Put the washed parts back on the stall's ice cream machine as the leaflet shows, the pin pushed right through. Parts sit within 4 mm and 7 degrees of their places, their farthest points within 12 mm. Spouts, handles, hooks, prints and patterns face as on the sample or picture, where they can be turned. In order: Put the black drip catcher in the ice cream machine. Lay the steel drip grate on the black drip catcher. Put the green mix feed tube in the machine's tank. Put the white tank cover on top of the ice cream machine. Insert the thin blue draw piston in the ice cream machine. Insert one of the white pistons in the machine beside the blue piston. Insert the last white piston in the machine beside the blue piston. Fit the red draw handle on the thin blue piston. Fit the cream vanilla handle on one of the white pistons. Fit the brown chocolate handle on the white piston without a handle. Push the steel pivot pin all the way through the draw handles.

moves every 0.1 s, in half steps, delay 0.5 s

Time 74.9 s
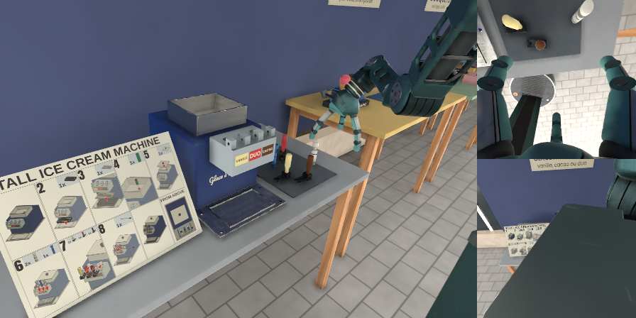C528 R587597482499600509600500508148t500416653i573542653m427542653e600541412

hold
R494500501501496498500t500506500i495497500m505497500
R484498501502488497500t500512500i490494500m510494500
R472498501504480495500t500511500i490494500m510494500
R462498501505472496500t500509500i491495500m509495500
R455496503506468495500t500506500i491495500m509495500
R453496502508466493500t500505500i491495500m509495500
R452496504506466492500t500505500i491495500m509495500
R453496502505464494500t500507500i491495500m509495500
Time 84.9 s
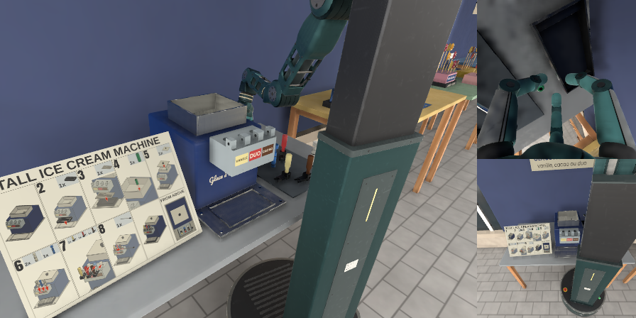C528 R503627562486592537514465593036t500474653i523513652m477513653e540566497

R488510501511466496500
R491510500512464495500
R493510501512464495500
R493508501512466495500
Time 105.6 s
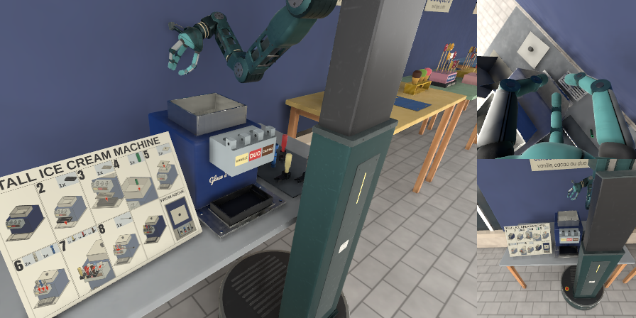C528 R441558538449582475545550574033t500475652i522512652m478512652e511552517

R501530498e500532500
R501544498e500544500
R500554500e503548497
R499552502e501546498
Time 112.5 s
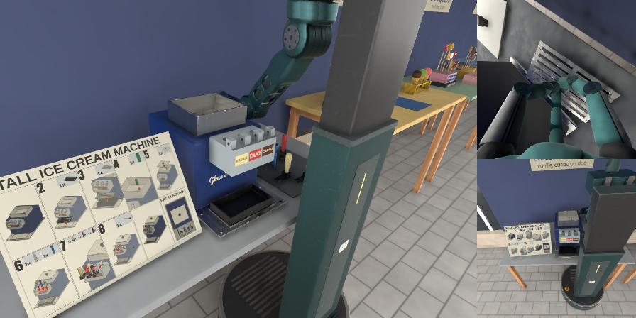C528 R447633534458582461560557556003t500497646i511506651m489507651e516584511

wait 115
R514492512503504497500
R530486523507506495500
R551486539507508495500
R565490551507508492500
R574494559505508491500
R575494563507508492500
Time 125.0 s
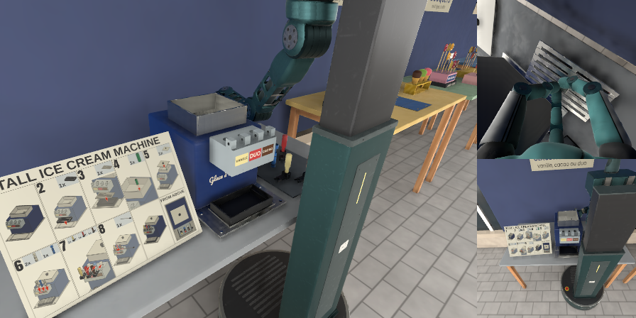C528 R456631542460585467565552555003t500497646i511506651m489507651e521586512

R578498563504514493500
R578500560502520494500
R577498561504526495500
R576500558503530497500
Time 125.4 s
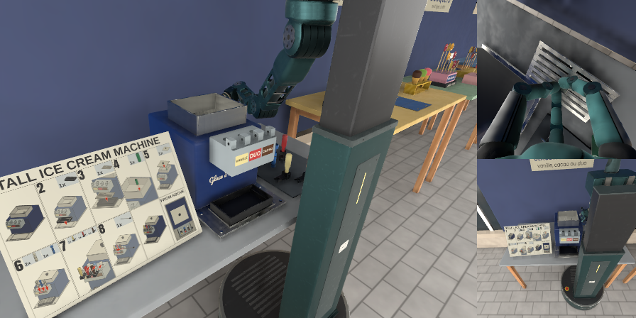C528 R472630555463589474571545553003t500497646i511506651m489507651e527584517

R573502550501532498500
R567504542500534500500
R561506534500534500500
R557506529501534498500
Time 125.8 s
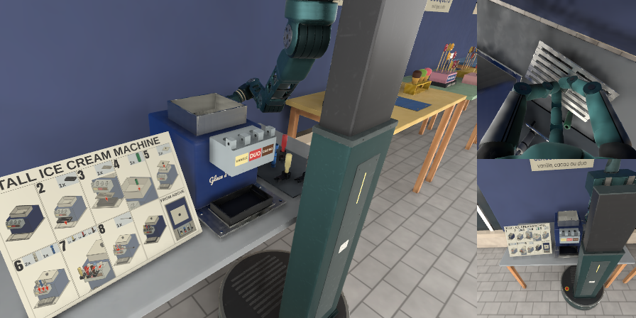C528 R488630568465591480579541547003t500497646i511506651m489507651e534580523

R557508523501534498500
R554508518500534500500
R549512514500532500500
R542516510501526498500
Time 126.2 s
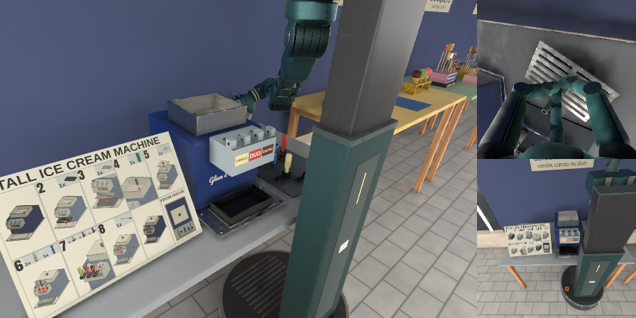C528 R503631579462592489588539528003t500497646i511506651m489507651e543580525

R532520506501518498500
R521520503500512500500
R510518501
R503514500
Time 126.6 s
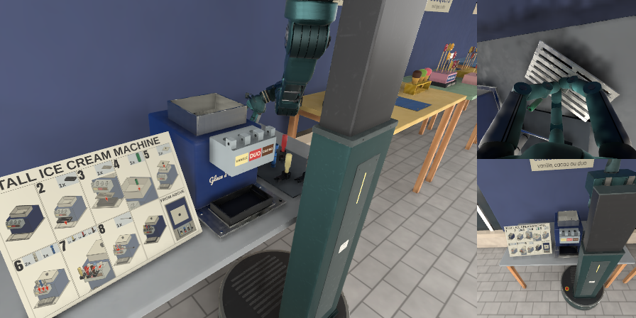C528 R515633584461592498592539506003t500497646i511506651m489507651e549583521

R500510500
hold
hold
hold
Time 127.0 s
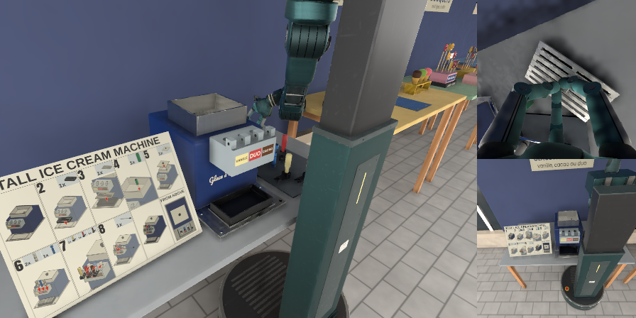C528 R522636586461592504592539492003t500497646i511506651m489507651e552586517

hold
hold
hold
hold
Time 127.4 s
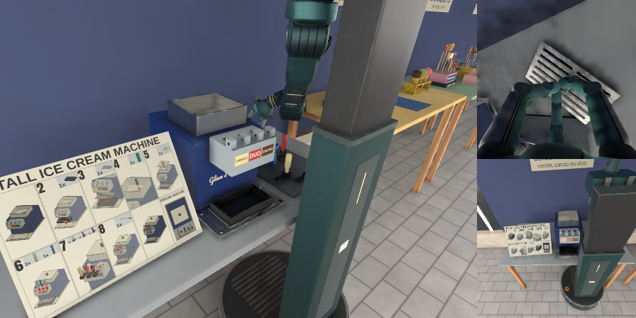C528 R522637586461592504592539492003t500497646i511506651m489506651e552586517

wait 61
R498508499t500499500i485491490m515492491
Rt500492503i494496495m506496496
R498506499t500480505i507504499m493504500
R498504499t500475506i514508501m485508502
R498496499i516509503m483510503
R498486499i511506502m489506502
R498470499
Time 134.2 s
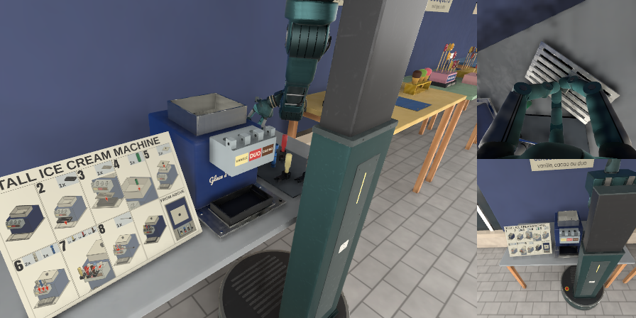C528 R523637586461592504592539492003t500497646i511506651m489506651e552586517

R500460500503500500500i501501500
R500468500511496494500m501500500
R501484498517492486500
R498494499524488481500
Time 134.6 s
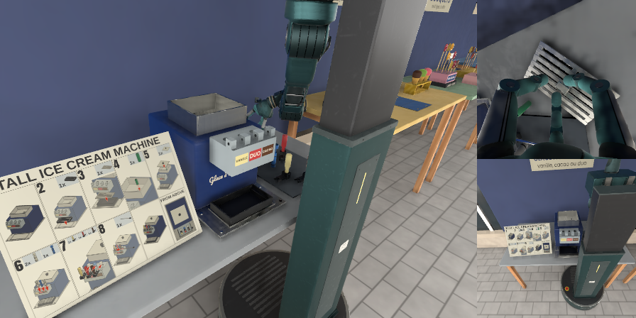C528 R522637586461592504592539492036t500473652i522513652m478513652e552586517

R501496498528488480500
R501496498531488477500
R501496498531488477500
R501496498531488477500
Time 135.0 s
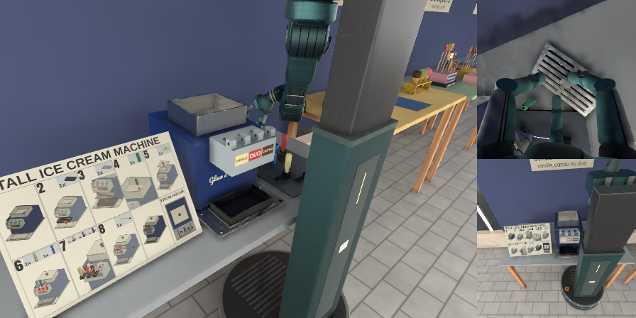C528 R523631586463592507592538494044t500470653i527515652m473515653e552587516

R503498500530488478500
R503500500530488478500
R501500498530490478500
R501502498531490477500
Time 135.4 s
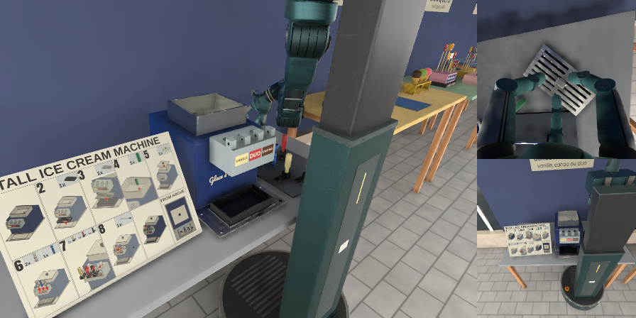C528 R523630586475594522597524508044t500470653i527515652m474515653e549591510

R501504498529490475500
R500508497529490475500
R498510496529490475500
R498510496528490477500
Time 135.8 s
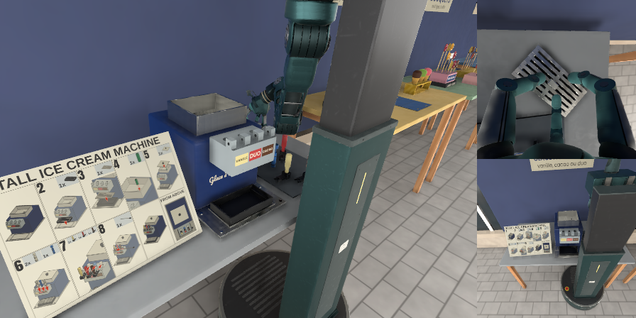C528 R524629587487590541598505519044t500470653i527515652m474515653e547595503

R497510497527492478500
R497508497520494483500
R497506497515496489500
R501504498508498494500
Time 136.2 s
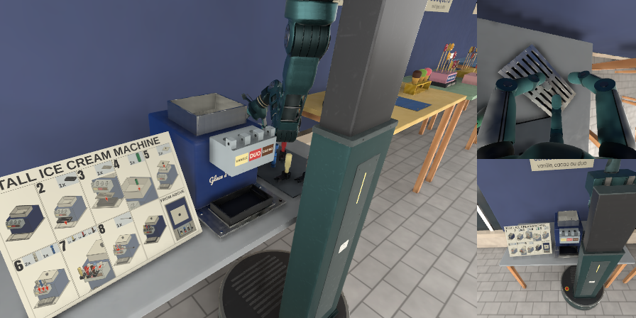C528 R524630587499581559595483525044t500470653i527515652m474515653e544599494

hold
R500500500
hold
hold
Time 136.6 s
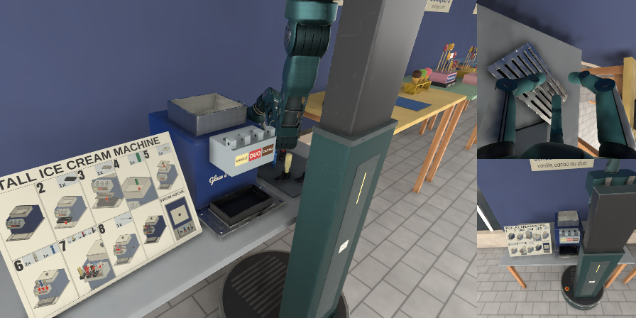C528 R524631587506568573590464526044t500470653i527515652m474515653e543602486

hold
hold
hold
hold
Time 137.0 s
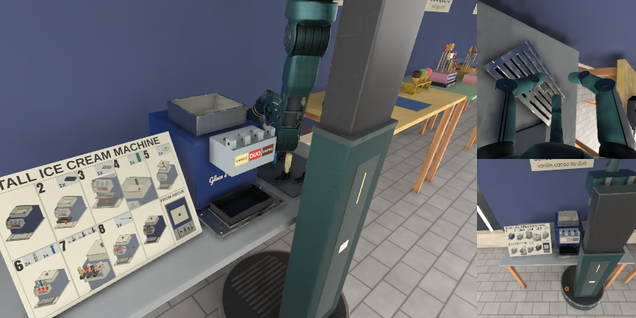C528 R524632587507565575589461525044t500470653i527515652m474515653e543602484

hold
hold
hold
R500514500499498502500t500502500i499499500m502499500
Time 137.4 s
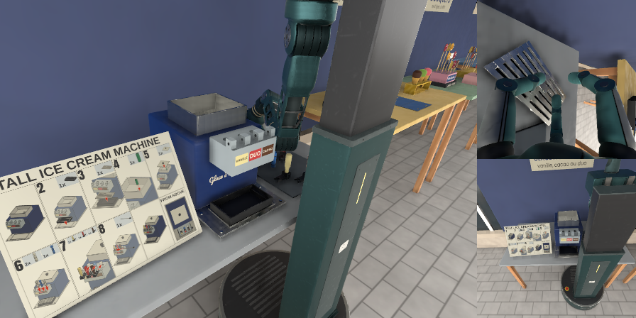C528 R524632587507565575589461525044t500470653i527515652m474515653e543602484

R500528500497498503500t500506500i496498500m504497500
R500532500
R500528500t500506500i496498500m505497500
R500518500t500506500i496498500m505497500
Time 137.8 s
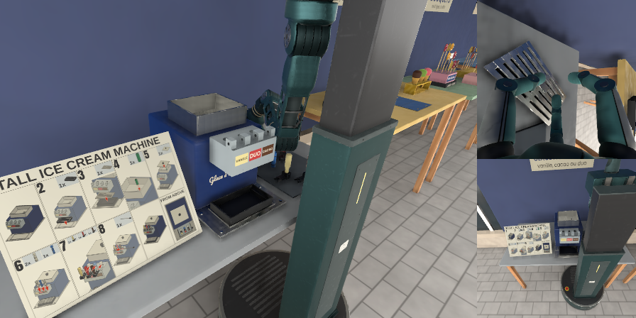C528 R524632587507565575589461525044t500470653i527515652m474515653e543602484

R500510500t500506500i496498500m505497500
Rt500503500i496498500m501500500
Rt500500499i496497500
Ri496497500
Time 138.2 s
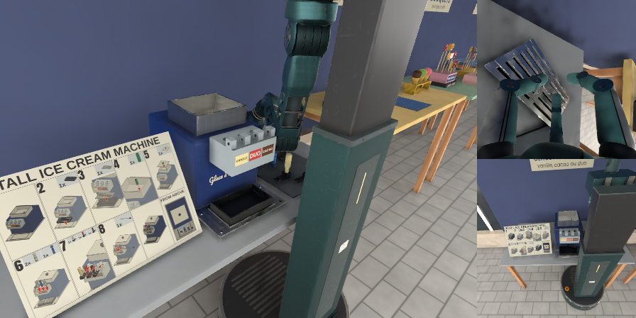C528 R524636587506566575589463526036t500475653i524514652m477513653e543602484

Ri496497500
Ri495497500
Ri495497500
Ri495497500
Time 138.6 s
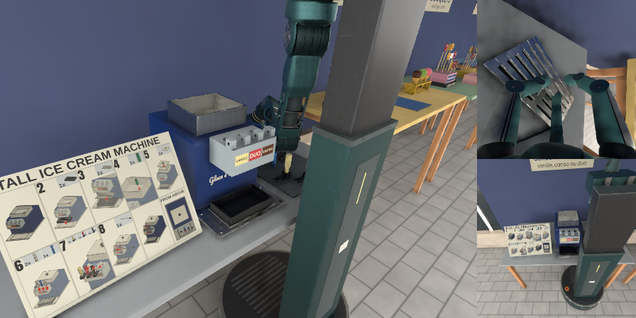C528 R524638587506566575589463526027t500480653i520511652m480511653e543602483

Ri495497500
Ri495497499
Ri495497499
Ri495497500
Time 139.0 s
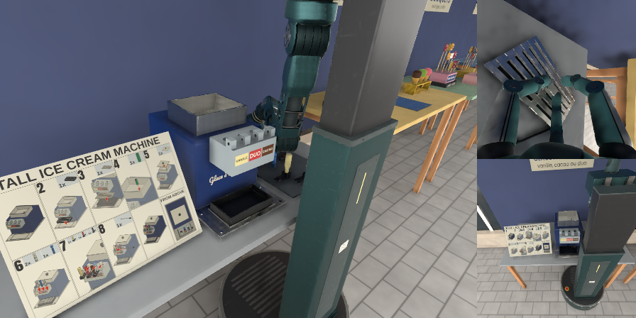C528 R524639587506566575589463526025t500479652i515509653m480512653e543602483

Ri499500500m502499499
Rt500506498i494497496m509495496
Rt500512495i488493491m516491492
R500498500t500515493i485491488m520489489
